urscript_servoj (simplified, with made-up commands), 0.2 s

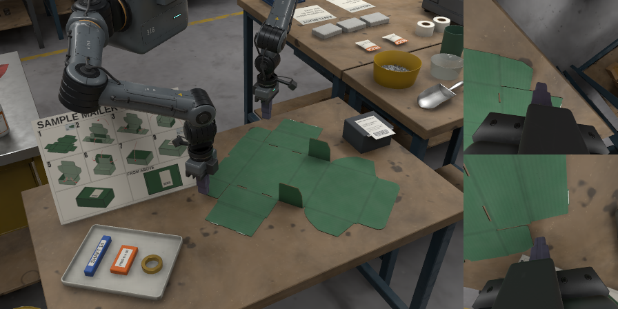R joints 87 55 -111 109 -68 -9 139, 421 -298 47, 0 0 -100, 7 -100 0, 0. L joints 93 29 -120 113 -63 -8 -4, 389 137 47, 0 0 -100, -8 100 0, 0. Torso joints 422. Base. Camera 1081 -1152 1002, -43 66 -61, 85 53 -2
right: servoj([1.5170, 0.9522, -1.9344, 1.8964, -1.1918, -0.1591, 2.4210])
right: rq_move(255)
left: servoj([1.6284, 0.4996, -2.0933, 1.9744, -1.0931, -0.1424, -0.0682])
left: rq_move(255)
set_torso([0.422])
set_base([0.000, 0.000, 0.0000])

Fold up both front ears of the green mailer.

right: servoj([1.4836, 0.9333, -1.9398, 1.8718, -1.1632, -0.1779, 2.4085])
left: servoj([1.5973, 0.4859, -2.1035, 1.9419, -1.0738, -0.1610, -0.0861])
set_base([0.000, 0.000, 0.0005])
